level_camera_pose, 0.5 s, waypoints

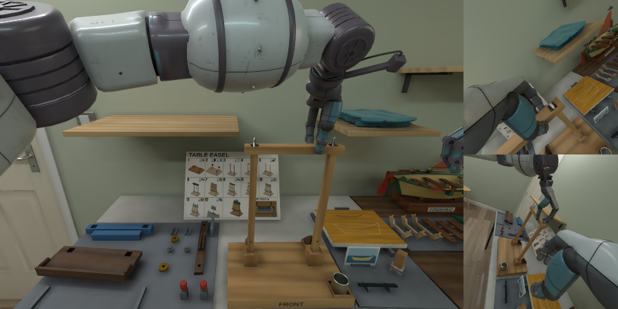R 510 182 402, -17 98 12, -80 -21 56, 54, tips 21 21 153, 34 95 155, 9 96 155. L 220 160 520, -1 100 2, -19 2 -98, 22, tips 21 -36 153, 30 -80 154, 5 -76 155. Base. Head 0 20. Camera 1389, 0 34 94, 100 0 0
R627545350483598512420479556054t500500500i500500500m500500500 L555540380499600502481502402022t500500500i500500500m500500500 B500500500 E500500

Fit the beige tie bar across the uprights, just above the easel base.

L555585380499600502481502402007t504466487i499521492m501513495 E499500
